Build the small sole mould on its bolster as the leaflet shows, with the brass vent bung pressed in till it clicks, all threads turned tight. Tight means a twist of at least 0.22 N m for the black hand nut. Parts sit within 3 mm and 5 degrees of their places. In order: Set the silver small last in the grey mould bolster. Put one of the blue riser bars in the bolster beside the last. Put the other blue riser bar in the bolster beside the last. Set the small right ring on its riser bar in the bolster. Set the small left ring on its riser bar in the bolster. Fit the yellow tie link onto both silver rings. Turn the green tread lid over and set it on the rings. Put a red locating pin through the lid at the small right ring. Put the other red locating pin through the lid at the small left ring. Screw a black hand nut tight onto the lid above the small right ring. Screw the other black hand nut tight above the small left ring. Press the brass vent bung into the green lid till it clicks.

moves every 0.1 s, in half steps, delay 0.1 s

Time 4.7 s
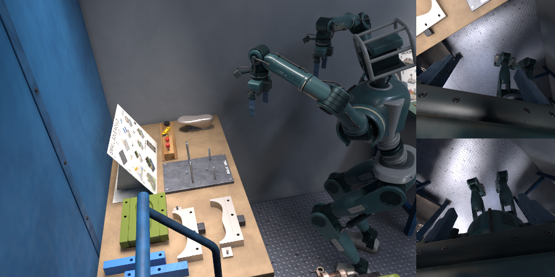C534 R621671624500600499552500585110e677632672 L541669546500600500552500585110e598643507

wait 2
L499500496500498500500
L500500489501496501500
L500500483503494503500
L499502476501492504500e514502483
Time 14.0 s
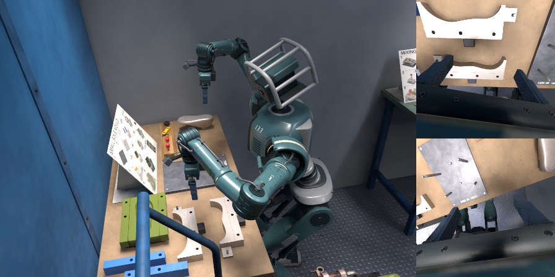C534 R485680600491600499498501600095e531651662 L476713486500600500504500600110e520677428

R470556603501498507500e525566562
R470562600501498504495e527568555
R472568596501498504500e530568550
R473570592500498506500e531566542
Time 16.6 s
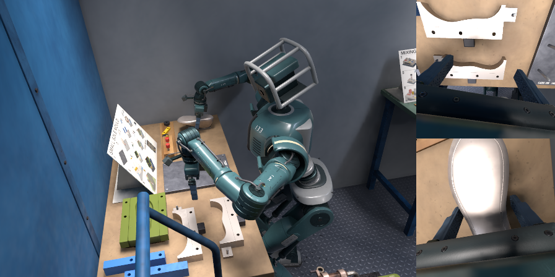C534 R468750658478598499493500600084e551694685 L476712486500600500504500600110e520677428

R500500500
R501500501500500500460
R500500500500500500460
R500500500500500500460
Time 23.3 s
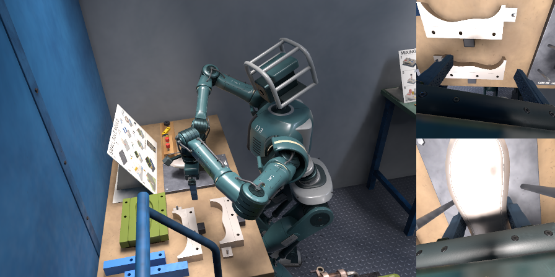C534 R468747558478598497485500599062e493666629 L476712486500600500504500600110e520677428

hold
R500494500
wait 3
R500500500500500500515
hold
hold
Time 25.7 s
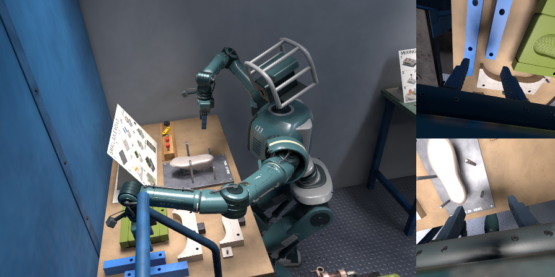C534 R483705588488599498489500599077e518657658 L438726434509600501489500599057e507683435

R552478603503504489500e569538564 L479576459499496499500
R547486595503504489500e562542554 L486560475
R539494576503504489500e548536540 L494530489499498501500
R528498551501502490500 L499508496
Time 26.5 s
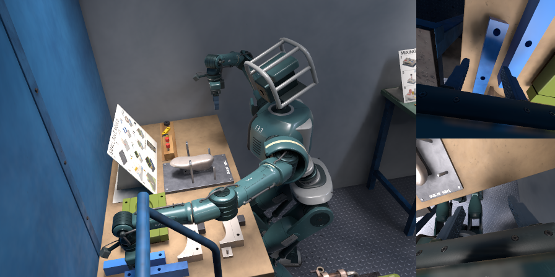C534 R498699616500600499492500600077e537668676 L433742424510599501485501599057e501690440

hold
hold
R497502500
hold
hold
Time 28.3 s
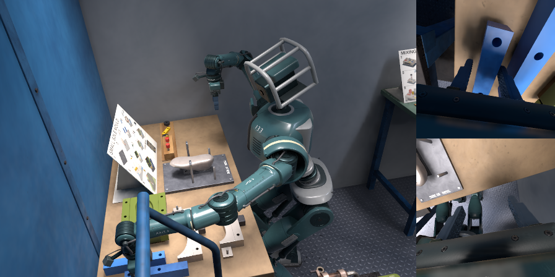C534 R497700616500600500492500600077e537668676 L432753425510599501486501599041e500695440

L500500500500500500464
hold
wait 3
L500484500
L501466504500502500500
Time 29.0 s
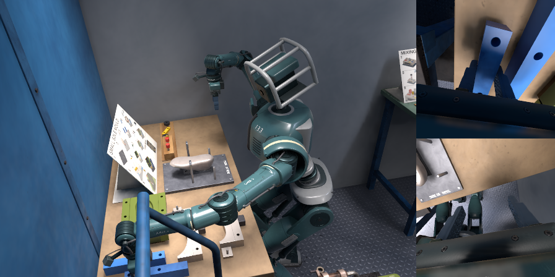C534 R497700616500600500492500600077e537668676 L432753425510599501486501599030e500695440

L506438525500518500500e511466492
L513414550500534497500e518456490
L520406571500550497500e524456487
L524410583501558499500e523460489
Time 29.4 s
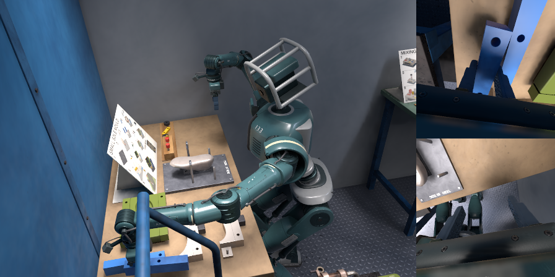C534 R497700616500600500492500600077e537668676 L433742430510600499499501600030e503689438

L527416595501562499500e517466494
L528420602500562497500e508468503
L528428605500560497500e499472510
L530434609501560499500e493470516
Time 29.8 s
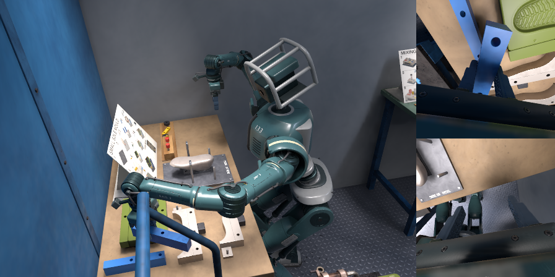C534 R497700616500600500492500600077e537668676 L439725449508599494543501590030e507681436

L530440612501560499500e487472521
L531444616500560497500e483470528
L531450616499558499500e482460535
L532456617499558499500e482454541
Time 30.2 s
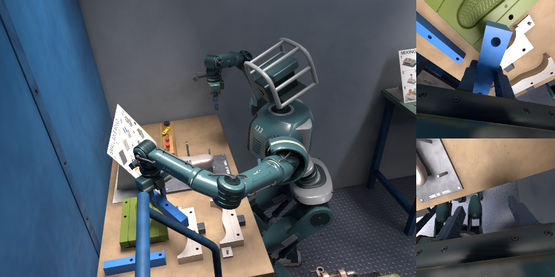C534 R497700616500600500492500600077e537668676 L445713473506599492578501562030e505675440

L532462620499558499500e477460548
L531466622500560500500e476458555
L531470622500560500500e479456561
L532474620500560500500e474462568
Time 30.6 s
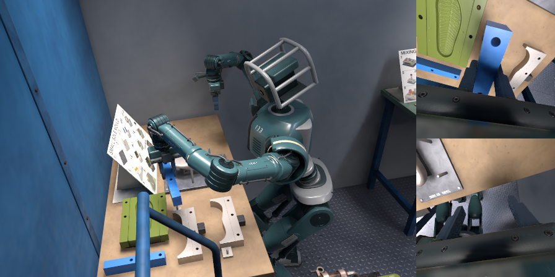C534 R497700616500600500492500600077e537668676 L452705499501599490597501523030e501666449

L532482623499560499500e470474575
L532486623499560499500e469482579
L530492623499562501500e472486582
L531496622500564503500e474490585
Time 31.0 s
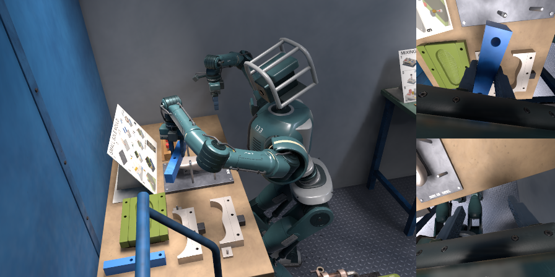C534 R497700616500600500492500600077e537668676 L459702525497599490597500477030e495660465

L531504622500566500500e476498589
L530510617500568500500e480502590
L527518612499568501500e484508586
L524522603500566503500e487514583
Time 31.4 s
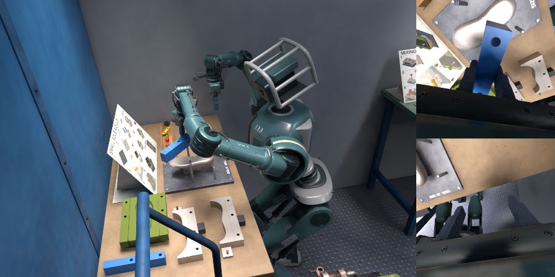C534 R497700616500600500492500600077e537668676 L466703552493599492574500432030e489660484

L521530595500566503500e490520575
L515534583500564503500e491522565
L511536562501550501500e493522549
L507534541501534501500e494520531
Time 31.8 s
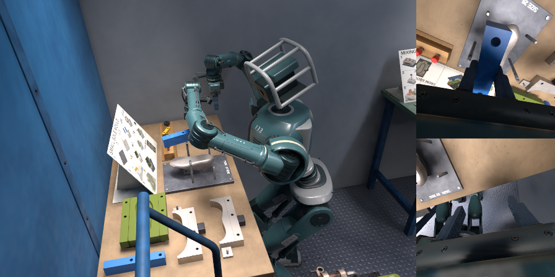C534 R497700616500600500492500600077e537668676 L471710573490599496531500405030e487664500

L501520518500518503500
hold
hold
hold
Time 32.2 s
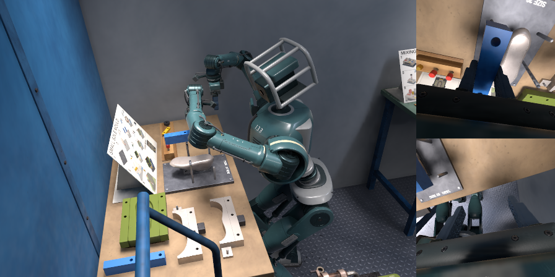C534 R497700616500600500492500600077e537668676 L472716579490599498515500401030e486668505

hold
L499494499
hold
L499494499499500504500
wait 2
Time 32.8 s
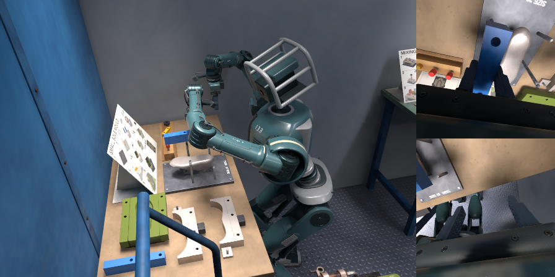C534 R497700616500600500492500600077e537668676 L472715578489599498515500401030e486667504

L500504500
L500512500
L500516500
L500516500
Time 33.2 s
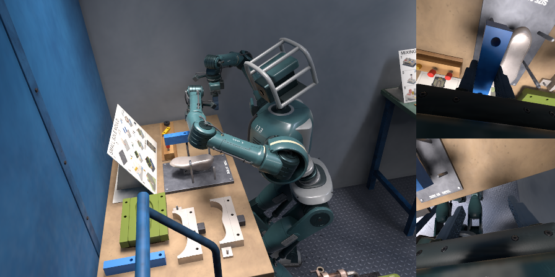C534 R497700616500600500492500600077e537668676 L472717578488599498515499401030e486668504

L500522500
L496528499
L494520500
L494506500
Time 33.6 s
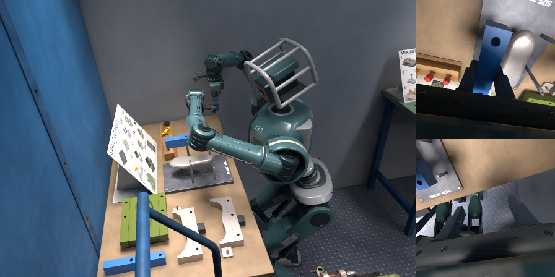C534 R497700616500600500492500600077e537668676 L472722578489599498515500401030e484671504

L494500497
L494500494
L496498496
L497498497
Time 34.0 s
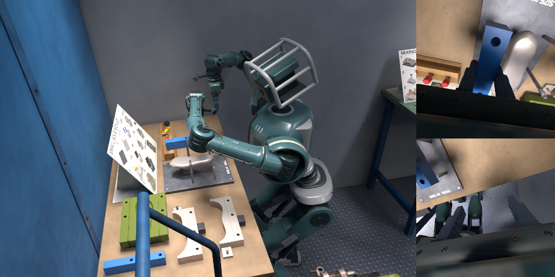C534 R497700616500600500492500600077e537668676 L472724578489599498514500401030e484672504

L499498499
L497500500
L496500501
L494500500
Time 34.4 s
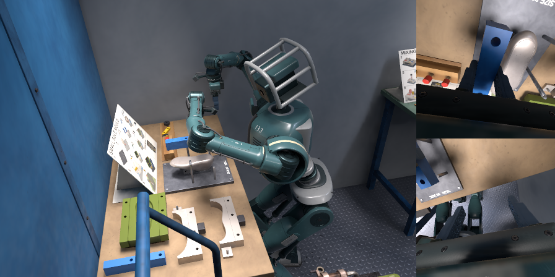C534 R497700616500600500492500600077e537668676 L472724578488599498515500401030e484671504

L493500499
hold
L494502497
L496504496
L496506496
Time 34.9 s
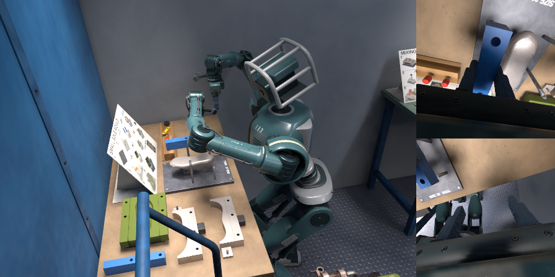C534 R498700616500600500492500600077e537668676 L472724578489599498515500401030e484672504

L496508499
hold
hold
L496504499
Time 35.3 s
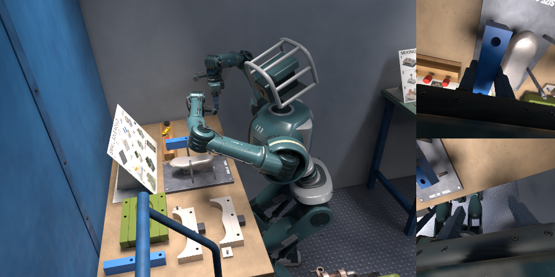C534 R498700616500600500492500600077e537668676 L472724578487599498515500401030e484671504

L496500499
L494498497
hold
L494500497
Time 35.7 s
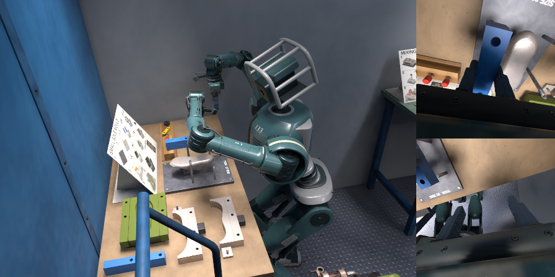C534 R497700616500600500492500600077e537668676 L472724578489599498515500401030e484672504

hold
L497500497
Le501494499
L497500500
hold
L496500501
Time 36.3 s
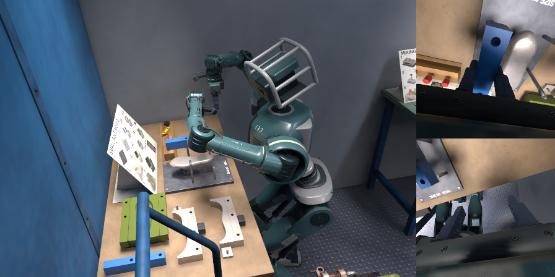C534 R497700616500600500492500600077e537668676 L472724578488599498515500401030e484671504

L494500500
hold
L493500499
L494500497
L496500496
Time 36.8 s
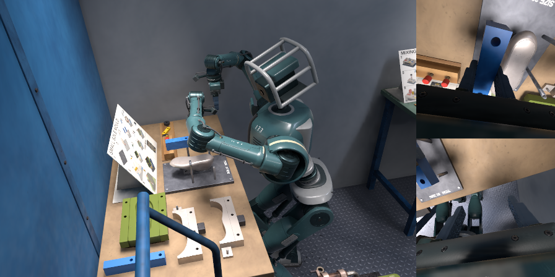C534 R498700616500600500492500600077e537668676 L472724578489599498515499401030e484671504

hold
L497500497
L499500499
L499500501
L496500501
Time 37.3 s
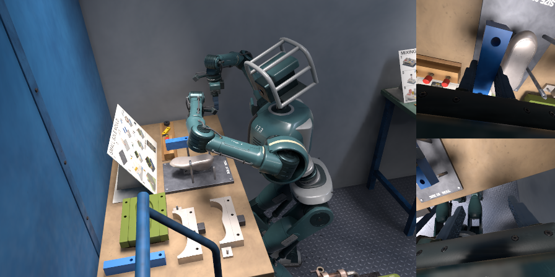C534 R497700616500600500492500600077e537668676 L472724578488599498515500401030e484671504

hold
L494500500
L493502499
L493502496
hold
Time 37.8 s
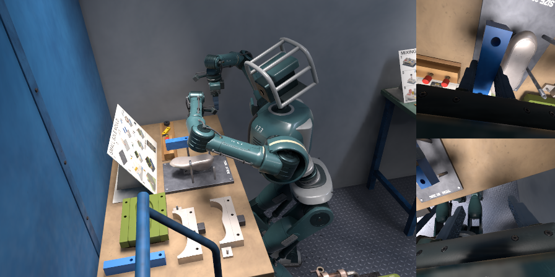C534 R498700616500600500492500600077e537668676 L472724578489599498515499401030e484671504

L496502496
L497502494
L497506497
L496508499
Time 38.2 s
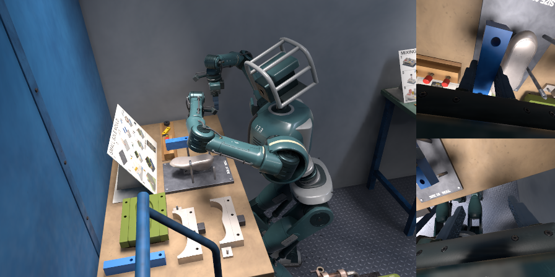C534 R497700616500600500492500600077e537668676 L472724578488599499514500401030e484671504

hold
L496508499
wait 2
L496504499
L496500499
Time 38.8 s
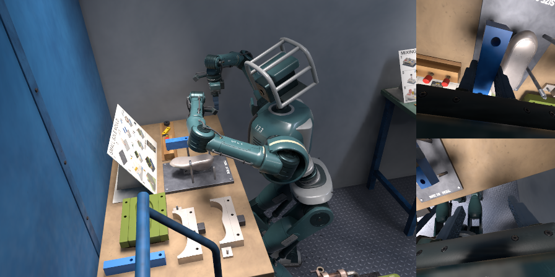C534 R498700616500600500492500600077e537668676 L472724578487599498515500401030e484671504

L493498499
L493500499
L494500497
L496500496
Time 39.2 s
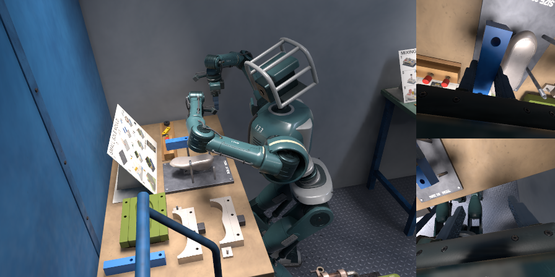C534 R498700616500600500492500600077e537668676 L472724578489599498515500401030e484672504

L497500497
L499500499
hold
L499500501
L496500501
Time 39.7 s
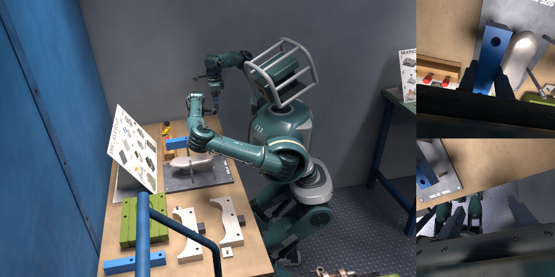C534 R497700616500600500492500600077e537668676 L472724578488599498515500401030e484672504

L493500501
hold
L492500497
L493500496e501496493
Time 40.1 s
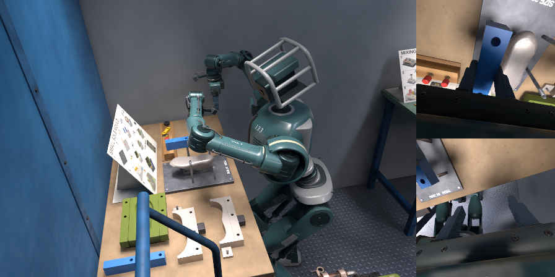C534 R498700616500600500492500600077e537668676 L472724578489599498515499401030e484672504

L494500494e501496493
L497500494e501496496
L499500496e501496499
L499502499e500500503
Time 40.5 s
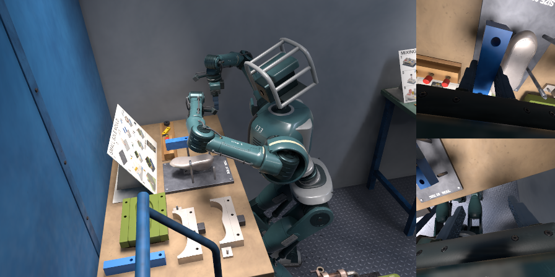C534 R497700616500600500492500600077e537668676 L472724578488599499514500401030e484671504

L499502501e501498504
L497500503e501498504
L494500503e500502503
L493500501e500502500
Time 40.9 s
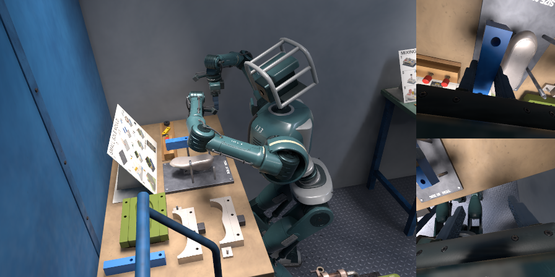C534 R497700616500600500492500600077e537668676 L472724578488599497515499401030e484671504

L490502499e500500497
L492502497e500498494
L493502493e499500490
L496502493e499500493
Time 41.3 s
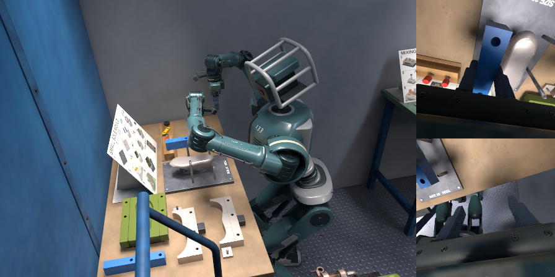C534 R498700616500600500492500600077e537668676 L472724578489599498515500401030e484671504

L497502494e500498497
L497506497e501498501
L496508499e500502503
L496508499e500502503
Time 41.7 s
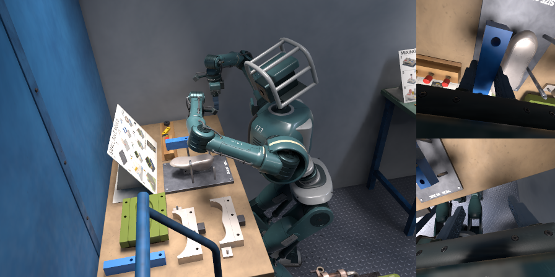C534 R498700616500600500492500600077e537668676 L472724578488599499514500401030e484671504

L496508499e499504501
Le499504501
hold
L496506499
L496496499
L496482499
